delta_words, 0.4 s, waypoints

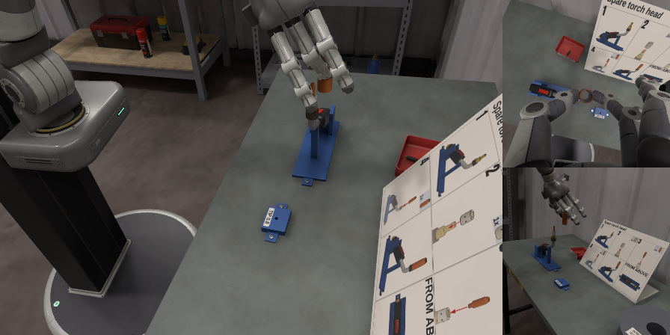R 95 322 596, 49 87 -10, -9 -6 -99, 18, tips 0 -23 174, 30 95 177, 0 19 176, -30 102 173. Camera 629, -6 68 73, 100 9 0

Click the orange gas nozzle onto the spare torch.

R left 38 up 2 away 57 ccw 2 close 15t500529487i500500500m500456474r500496502
